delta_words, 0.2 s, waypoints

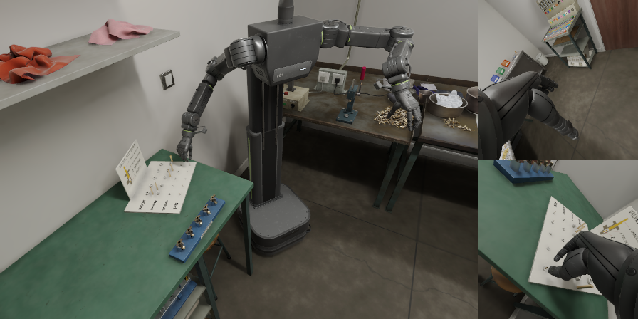R -309 829 1029, 0 100 0, -41 0 -91, 5, tips 12 27 105, 13 52 105, 5 37 62, -8 34 55, -18 33 50. L 578 564 863, 0 100 0, -44 0 90, 81, tips 13 10 103, 18 -89 104, 3 -90 105, -11 -90 102, -24 -88 86. Base. Camera 880, -4 64 77, 100 6 0

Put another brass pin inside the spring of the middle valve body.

R down 8 away 1 open 1t500500500i500500500m500500500r500500500l500500500 L right 0 B500500500
